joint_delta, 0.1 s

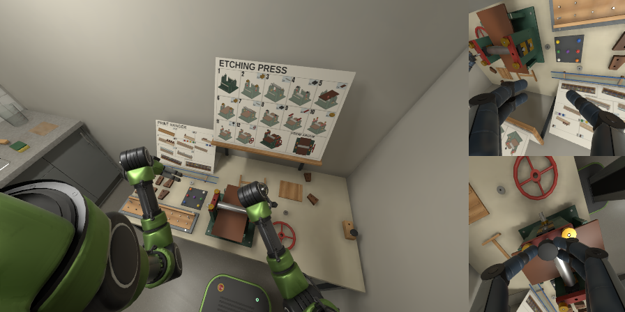R joints -40 5 110 -34 -91 -129, 452 12 1085, 0 0 -100, -95 32 0, 25, tips 0 -22 145, 12 18 146, -12 22 146. L joints 35 4 126 0 -100 -128, 457 400 1174, 32 -40 -86, 24 91 -33, 60, tips 0 39 145, 12 -38 146, -12 -37 146. Torso joints 832. Base. Camera 108 20 1833, 62 17 -77, 26 -97 0

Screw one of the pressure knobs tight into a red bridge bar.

R504514529495458484504t500498500i500503500m500503500 L500500500500500500501t500500500i500500500m500500500 B500500500
